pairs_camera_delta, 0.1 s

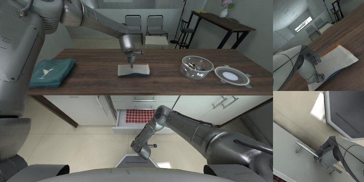R 72 416 870, 0 -51 86, 0 86 51, 0, tips 18 46 133, 25 56 136, 8 52 134, -11 57 130. L -33 -211 715, 0 58 81, 0 81 -58, 42, tips 14 -22 134, 25 -80 136, 7 -80 135, -11 -80 131. Base. Head 0 49. Camera 1378, 0 -66 -75

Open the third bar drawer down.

R: position x=+1 y=+14 z=-13 rotation rx=-0.1 ry=+0.2 rz=-0.1 thumb thumb_x=+4 thumb_y=+36 thumb_z=-20 index index_x=-6 index_y=-24 index_z=-12 middle middle_x=-3 middle_y=-9 middle_z=-5 ring ring_x=+0 ring_y=-3 ring_z=-2 | L: position x=+0 y=+0 z=+0 rotation rx=+0.0 ry=-0.1 rz=+0.0 grip=-1 thumb thumb_x=+0 thumb_y=+1 thumb_z=+1 index index_x=+0 index_y=+0 index_z=+0 middle middle_x=+0 middle_y=+0 middle_z=+0 ring ring_x=+0 ring_y=+0 ring_z=+0 | base forward=+0 left=+0 turn_left=+0.0 | head pan=+0.1 tilt=+0.0
